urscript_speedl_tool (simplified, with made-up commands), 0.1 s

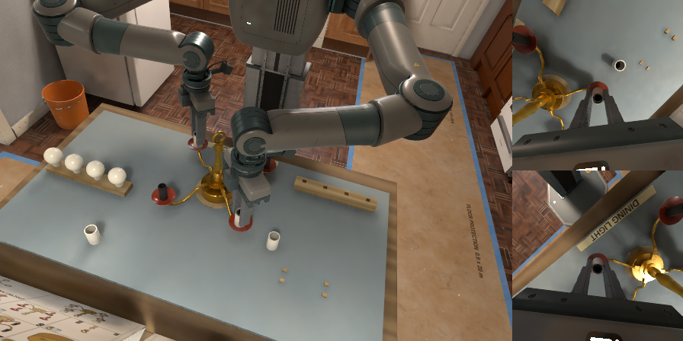R -96 666 734, 0 100 0, 45 0 -90, 26. L 33 666 472, 0 100 0, 45 0 -89, 27. Base. Camera 757, 8 73 68, 99 -10 0

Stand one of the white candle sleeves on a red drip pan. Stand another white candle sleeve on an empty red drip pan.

right: speedl(in_tool([0.006, 0.006, -0.003, 0.00, 0.00, 0.00]), a=5)
right: rq_move(154)
left: speedl(in_tool([0.007, -0.006, 0.002, 0.00, 0.00, 0.00]), a=5)
left: rq_move(156)
set_base([0.000, 0.000, 0.00])
